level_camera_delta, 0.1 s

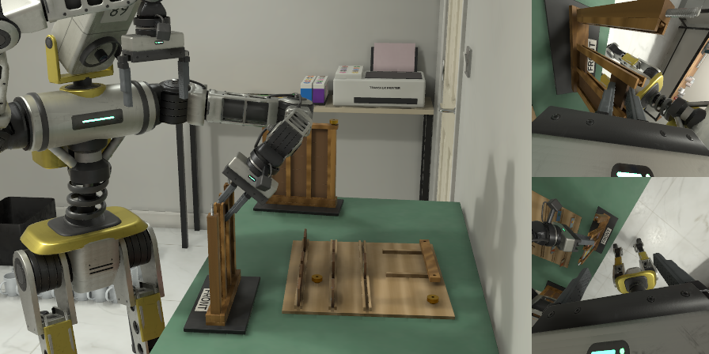R -217 273 1400, 0 100 0, -81 0 -58, 110. L -99 536 1466, -64 77 7, -76 -64 9, 20. Base. Camera 762, 0 30 95, 100 1 0

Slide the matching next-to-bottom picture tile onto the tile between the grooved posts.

R501500500 L500518500502500512498 B500500500
